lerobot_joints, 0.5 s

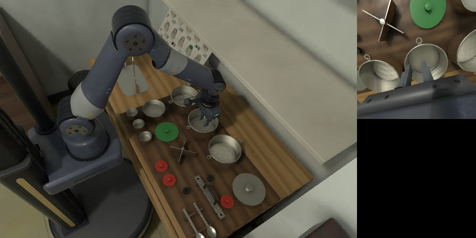R joints 17 40 86 0 54 -17, 506 -136 105, 0 1 -100, 1 100 1, 26. Torso joints 453. Base. Camera 69 -564 907, 35 48 -80, 86 -51 7
{"j1.pos": 17.1, "j2.pos": 39.6, "j3.pos": 85.9, "j4.pos": 0.4, "j5.pos": 54.4, "j6.pos": -16.9, "grip.pos": 24, "t1.pos": 453.4, "forward.pos": 0.0, "left.pos": 0.0, "turn_left.pos": 0.0}

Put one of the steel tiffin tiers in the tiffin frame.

{"j1.pos": 24.5, "j2.pos": 45.2, "j3.pos": 76.2, "j4.pos": 0.1, "j5.pos": 58.2, "j6.pos": -23.6, "grip.pos": 24, "t1.pos": 453.4, "forward.pos": 0.2, "left.pos": 0.0, "turn_left.pos": 0.0}
